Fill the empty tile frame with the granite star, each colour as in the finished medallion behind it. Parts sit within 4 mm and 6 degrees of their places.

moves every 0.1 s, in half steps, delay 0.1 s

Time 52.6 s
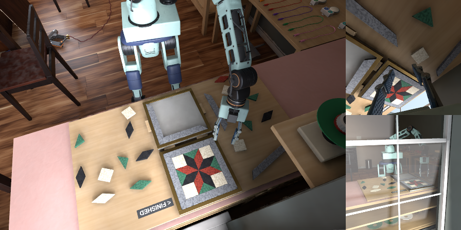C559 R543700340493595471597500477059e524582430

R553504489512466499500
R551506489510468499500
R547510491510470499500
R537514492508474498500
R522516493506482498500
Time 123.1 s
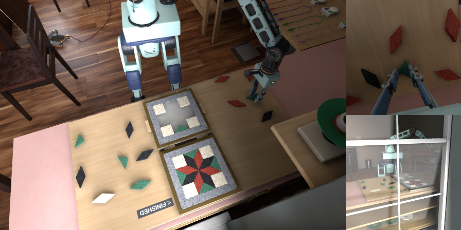C559 R587709398500600500466500594033e532585443

R500492500500500500490
R500476500500502500500
R494464500500508500500
R486458497500518500500
R472462494502526500500
R453470489502532500500
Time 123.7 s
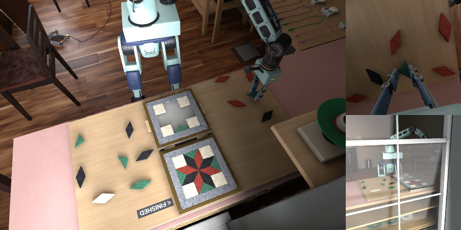C559 R586703398500600499473501596033e531580444

R439482484500534502500e482464507
R437490484500534502500e484470505
R435496484500536500500e482472501
R433498482500536500500
R435500484502534502500
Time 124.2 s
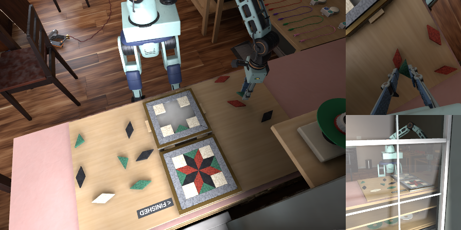C559 R570698394500600500505500600033e525570445

R437500484502534502500
R435500484500536500500
R433500484500536500500
R433500484500536502500
R435500484500534502500
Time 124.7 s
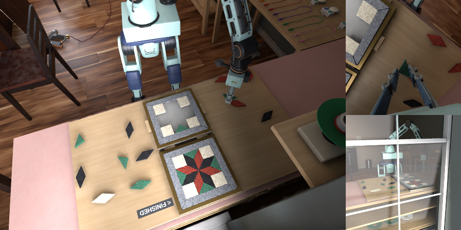C559 R552698390500600500538500592033e519564443

R437500486500534500500e484488495
R435500484500536500500e484488493
R435500482500536500500e483488489
R435500484500534502500e483490489
R435500484500534502500e483492489
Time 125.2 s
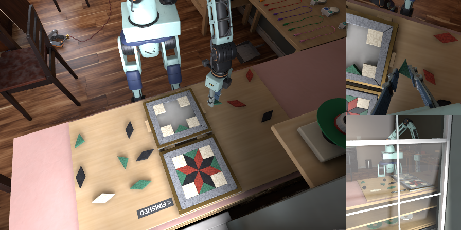C559 R533698386500600500567500574033e514560440

R435500484500534500500e483492487
R433500484500536500500e483494485
R435502486502536500500e483496483
R441506486500532500500e485500483
R453508487500526500500
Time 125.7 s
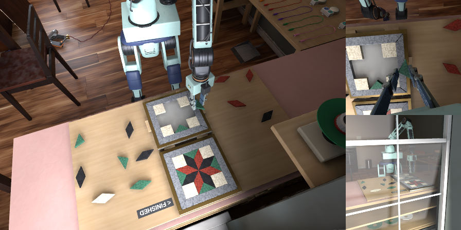C559 R515698382500600500588500547033e509558436

R466512492500518502500
R484516497500510502500
R494514500
hold
hold
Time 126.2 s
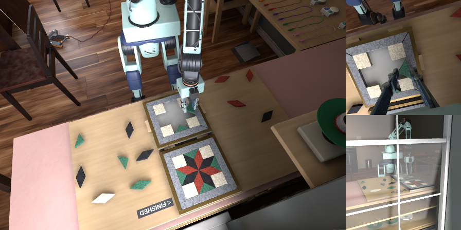C559 R507701380499600500594501534033e508560433

hold
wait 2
R502500498
R502502498
R502506498
R500510500
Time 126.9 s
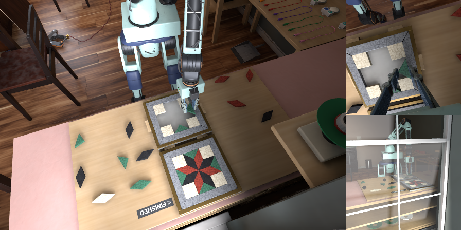C559 R507702380499600500594501534033e508560432

R500512500
R500512500
R500508500
R502502502
R504498502
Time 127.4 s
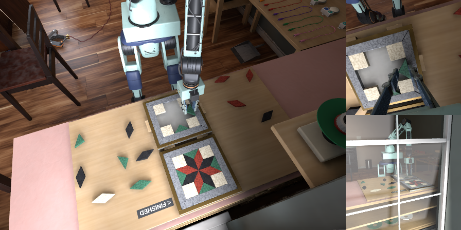C559 R508704380499600500594501534033e508562431

hold
R502500500
hold
hold
R502500500500500500512
hold
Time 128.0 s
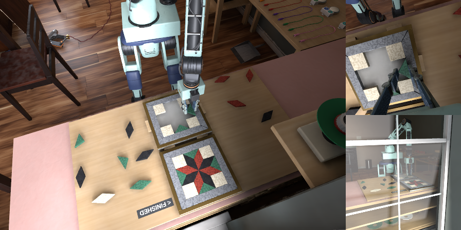C559 R508704380499600500594501534033e509562431

hold
hold
R504494500
R512480499498500498500
R531476492494498498500
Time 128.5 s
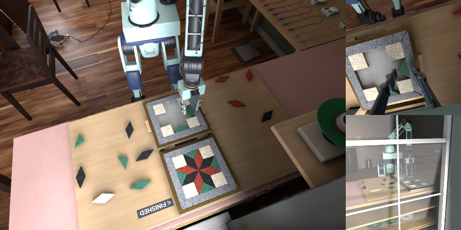C559 R509704380499600500594501534045e509562432

R553484487490496497500
R579492481488496495500
R595496478486496495500
R604498474486494493500e543524527
R608500474484494493500e543528525
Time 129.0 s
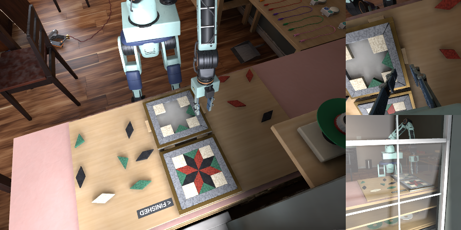C559 R525700376503600491593501536045e514561438

R604500474484494493500e537528520
R606498472484494491500
R606498474484494491500
R606500474484494493500
R606500474484494493500
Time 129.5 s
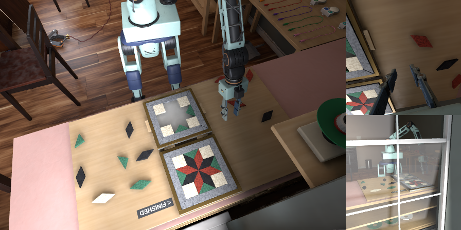C559 R555700368510597478591500542045e525570444

R604500474484494491500
R606498472483494489500
R608498474484494491500
R608498474484494491500
R606498474484494491500e529568512
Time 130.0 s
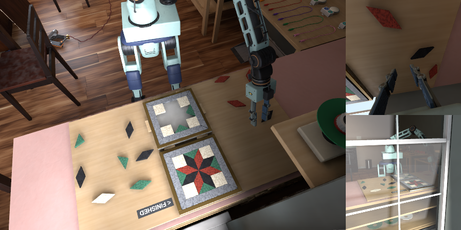C559 R584700361518592465589501546045e534584448

R604500472484494491500
R606502474485494489500
R594506475487496489500
R579510479488496491500
R555518483490496493500
